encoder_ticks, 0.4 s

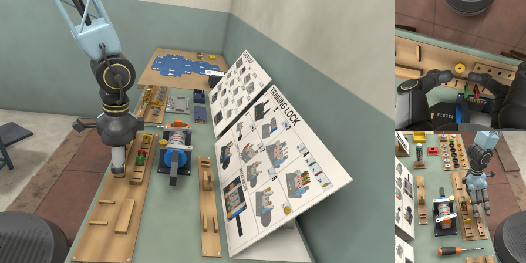R joints 19 36 15 125 -26 21 -73, 576 -49 37, 0 0 -100, -1 100 0, 31, tips 0 -28 158, 30 124 157, 0 26 161, -30 124 157. Torso joints 518. Camera 637 -550 487, 24 80 -54, 97 -21 12
2261,2462,2223,3474,1756,2286,1220,31,0,-28,158,30,124,157,0,26,161,-30,124,157,518

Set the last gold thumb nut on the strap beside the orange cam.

2256,2470,2216,3475,1755,2279,1228,32,0,-28,158,30,125,158,0,27,161,-30,124,157,518
